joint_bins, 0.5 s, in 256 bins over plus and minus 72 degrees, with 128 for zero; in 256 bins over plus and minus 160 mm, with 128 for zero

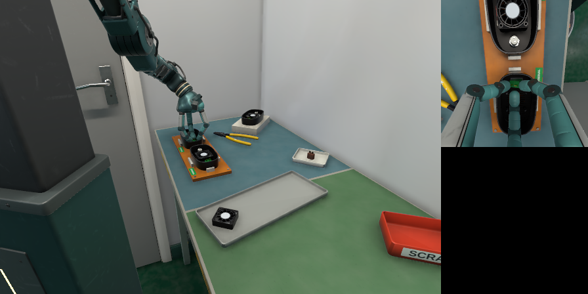R joints -8 30 39 -44 -87 -78, 469 -33 843, -18 -9 -98, -4 100 -9, 13, tips 0 -18 152, 16 9 152, -7 4 148. Torso joints 834. Base. Camera -333 -347 1210, 87 23 -43, 24 -97 -4

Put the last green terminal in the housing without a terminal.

128 127 130 128 127 128 0 128 129 128 128 128 128 128 128 128 128 128 128 128
